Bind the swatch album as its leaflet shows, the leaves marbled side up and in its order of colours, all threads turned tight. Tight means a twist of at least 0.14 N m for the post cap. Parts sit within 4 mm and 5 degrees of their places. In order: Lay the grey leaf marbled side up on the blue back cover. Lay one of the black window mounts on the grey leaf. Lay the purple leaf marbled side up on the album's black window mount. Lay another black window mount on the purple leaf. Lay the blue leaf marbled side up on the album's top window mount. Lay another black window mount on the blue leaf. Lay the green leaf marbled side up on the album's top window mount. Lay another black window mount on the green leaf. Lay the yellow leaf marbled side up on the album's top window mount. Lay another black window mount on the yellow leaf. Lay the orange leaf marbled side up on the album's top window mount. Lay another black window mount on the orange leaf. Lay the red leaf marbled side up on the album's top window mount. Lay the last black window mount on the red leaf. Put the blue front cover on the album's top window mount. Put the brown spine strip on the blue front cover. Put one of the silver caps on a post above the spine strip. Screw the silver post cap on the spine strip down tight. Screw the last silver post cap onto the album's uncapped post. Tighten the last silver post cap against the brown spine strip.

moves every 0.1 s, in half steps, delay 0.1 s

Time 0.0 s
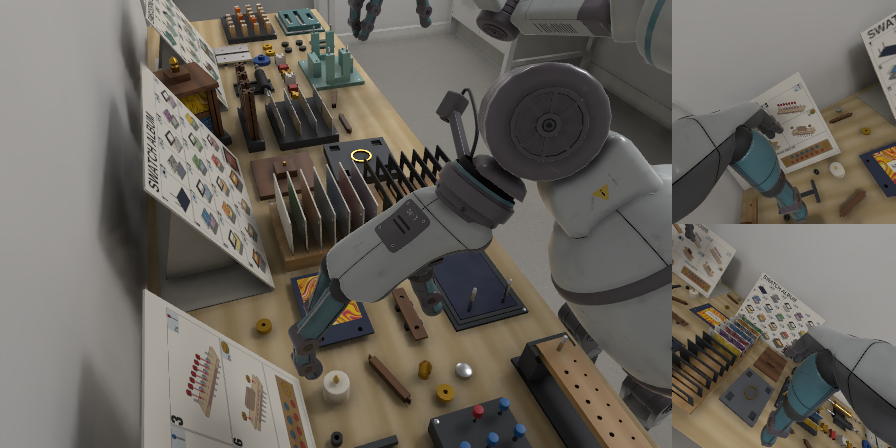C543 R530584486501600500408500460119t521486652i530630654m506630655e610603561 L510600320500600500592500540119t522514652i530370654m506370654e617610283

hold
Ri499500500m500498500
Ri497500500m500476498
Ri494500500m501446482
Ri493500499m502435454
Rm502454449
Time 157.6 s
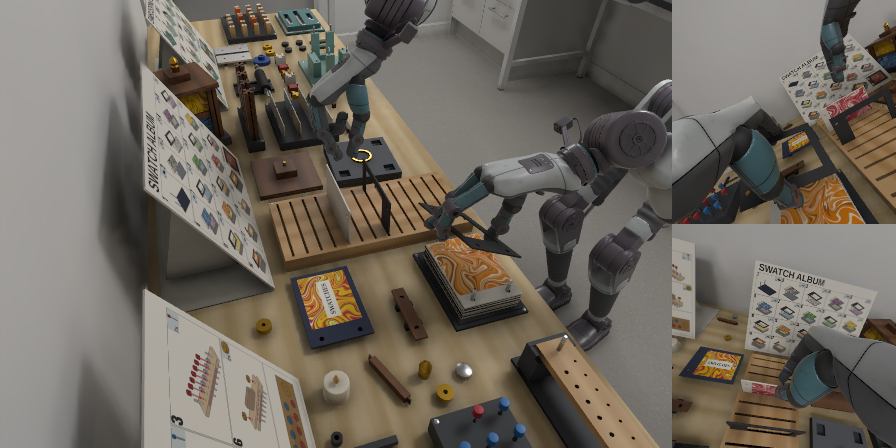C543 R502620430508596472400506492000t521545654i524571655m509554593e554579562 L554630387463593495589537526096t521500654i530378656m506388655e700626362

R482542521496500509500 L511518496515502466500
R495530505499500504500 L511518496515502466500
R500516498 L511522496512502470500
R500508500 L507526497511502474500
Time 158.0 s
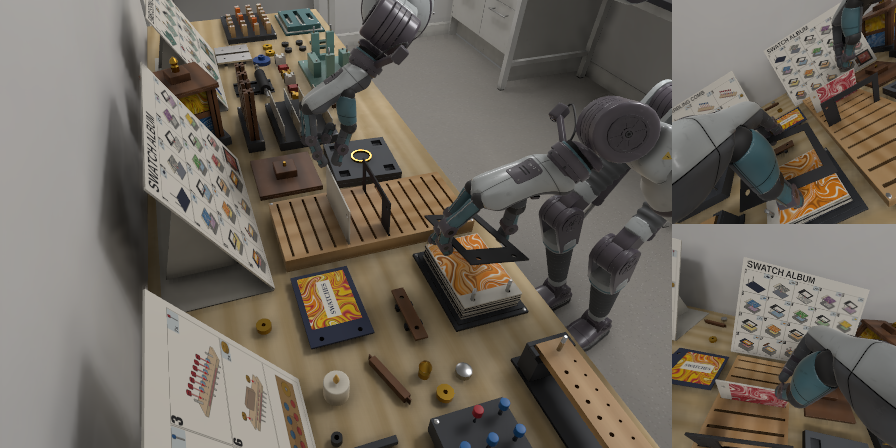C543 R498628434502595470400500492000t521545654i524571655m509554593e555583565 L558634386488599506596510527096t521500654i530378656m506388655e693622361

L504528499
L500524500501500494500
L500518500i499510502m500503500
L500506500
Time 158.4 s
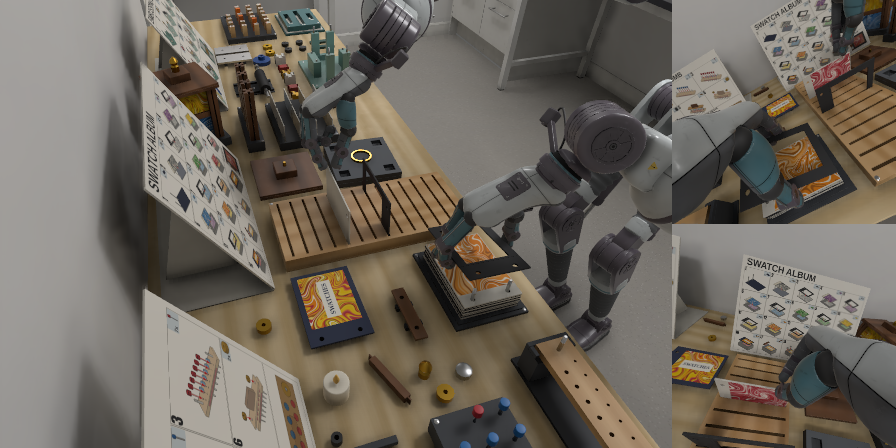C543 R498629434502595470400500492000t521545654i524571655m509554593e555583566 L559640386498600510596500527096t521500654i530378656m506388655e691622362

hold
hold
R502512500 L500506498511500504500
R502524500500500502500 L503512496525498507500
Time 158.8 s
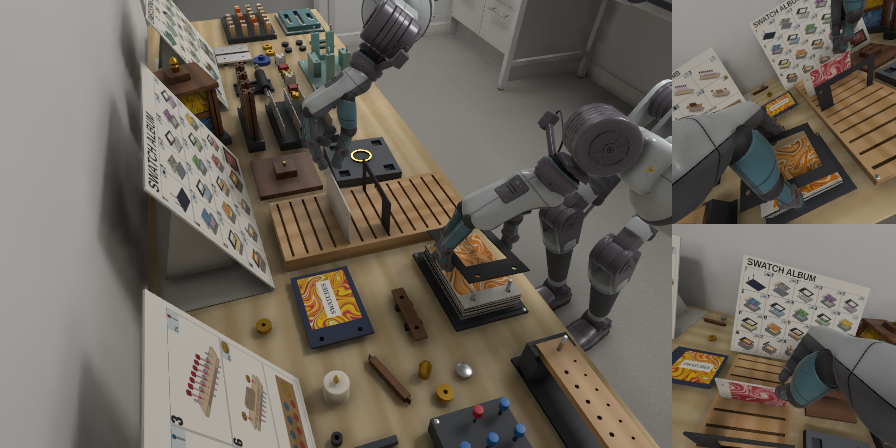C543 R498630434502595470400500492000t521545654i524571655m509554593e555584566 L559641387496599513596500527096t521500654i530378656m506388655e693623362

R502528498 L505516497529498506500
R500520498e500504500 L505516497527498507500
R498516500 L502514498517500505500e520508500
R498514500500500498500 L500510500506500501500
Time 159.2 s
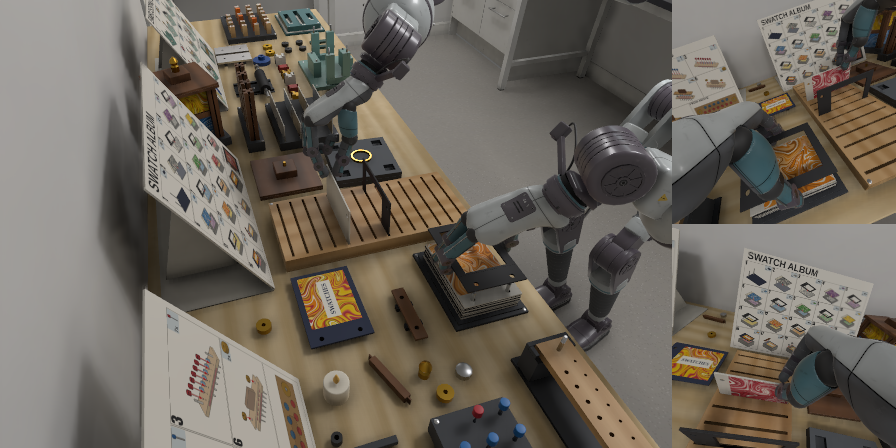C543 R498635434501595470400499492000t521545654i524571655m509554593e555585566 L560644387492595530596499528096t521500654i530378656m506388655e698627362

L498504500
R500504502 L500506502
L500502500
L500502498
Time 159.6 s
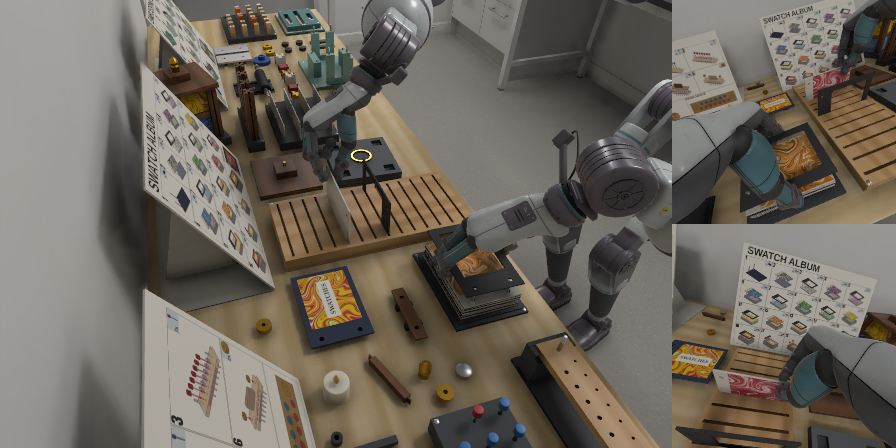C543 R498636434502595470400500492000t521545654i524571655m509554593e555586566 L559645387492595531596499528096t521500654i530378656m506388655e698627362

L503502496
L504502499
L504502503
L499504504
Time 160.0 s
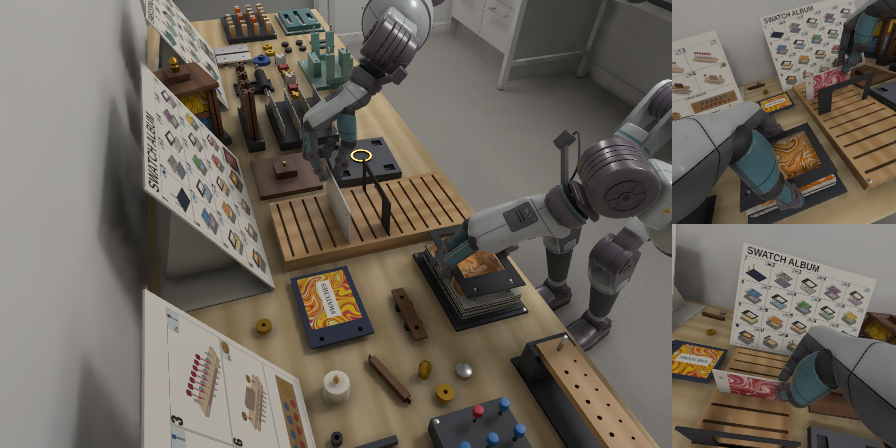C543 R498636434502595470400500492000t521545654i524571655m509554593e555586566 L560645387492595530596500528096t521500654i530378656m506388655e699627362

L498508502
L498512500
L500512500
hold
